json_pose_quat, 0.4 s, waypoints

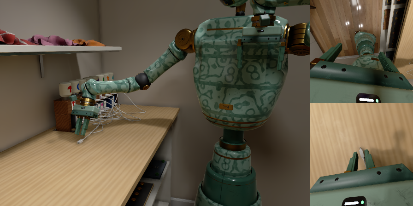R 490 -534 47, 48 13 -87, 25 -97 -1, 21. L 295 141 359, 0 0 -100, 0 -100 0, 110. Base. Camera 1132 300 412, -81 -55 -22, -56 83 0
{"right": {"position": [0.490, -0.534, 0.047], "rotation": [0.035, -0.960, -0.119, -0.252], "gripper": 0.021}, "left": {"position": [0.295, 0.141, 0.359], "rotation": [0.000, -1.000, -0.001, 0.000], "gripper": 0.110}, "base": [0.000, 0.000, 0.000]}

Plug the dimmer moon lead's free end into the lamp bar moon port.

{"right": {"position": [0.490, -0.533, 0.017], "rotation": [0.043, -0.953, -0.159, -0.253]}}
